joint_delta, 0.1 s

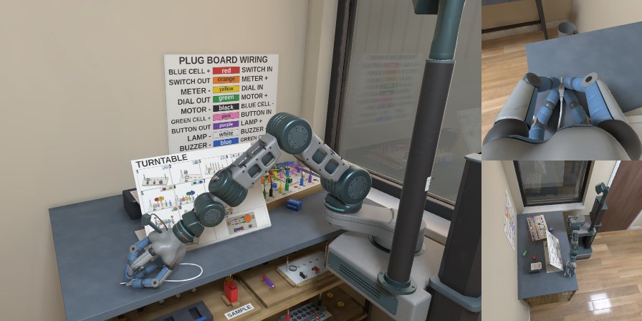R joints -36 -46 43 94 5 -7 140, 316 710 26, 20 74 -64, 56 -63 -54, 16, tips 0 -18 157, 18 0 158, 0 17 157, -18 0 157. Torso joints 555. Base. Camera -468 866 610, 81 -49 -33, -51 -86 2

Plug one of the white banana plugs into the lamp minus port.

R433589481540484480485485t500500500i499500500m500483491r516500491 T501 B500500500
